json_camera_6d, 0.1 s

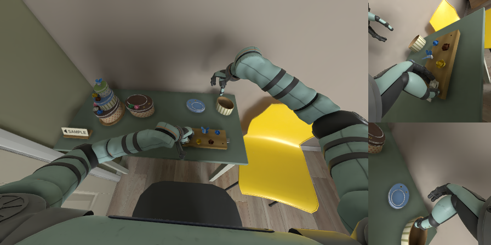R 154 -159 574, 1 54 84, -36 -78 51, 60, tips 13 3 105, 18 75 105, 3 76 105. L 13 82 583, 1 54 84, -66 64 -40, 22, tips 13 -22 105, 20 -56 105, 5 -58 105. Base. Head 4 51. Camera 569, -1 -54 -84
{"right": {"position": [0.154, -0.159, 0.574], "rotation": [-0.932, 0.311, -0.187, -0.362, -0.783, 0.506], "gripper": 0.060, "thumb": [0.013, 0.003, 0.105], "index": [0.018, 0.075, 0.105], "middle": [0.003, 0.076, 0.105]}, "left": {"position": [0.013, 0.082, 0.583], "rotation": [0.755, 0.545, -0.364, -0.655, 0.638, -0.404], "gripper": 0.022, "thumb": [0.013, -0.022, 0.105], "index": [0.020, -0.056, 0.105], "middle": [0.005, -0.058, 0.105]}, "base": [0.000, 0.000, 0.000], "head": [0.069, 0.882]}

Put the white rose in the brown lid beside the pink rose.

{"right": {"position": [0.154, -0.159, 0.574], "rotation": [-0.932, 0.311, -0.187, -0.362, -0.783, 0.506], "gripper": 0.061, "thumb": [0.014, 0.003, 0.105], "index": [0.017, 0.075, 0.105], "middle": [0.004, 0.075, 0.105]}, "left": {"position": [0.013, 0.082, 0.583], "rotation": [0.755, 0.545, -0.364, -0.655, 0.638, -0.404], "gripper": 0.017, "thumb": [0.013, -0.028, 0.103], "index": [0.020, -0.054, 0.105], "middle": [0.005, -0.056, 0.105]}, "base": [0.000, 0.000, 0.000], "head": [0.069, 0.881]}
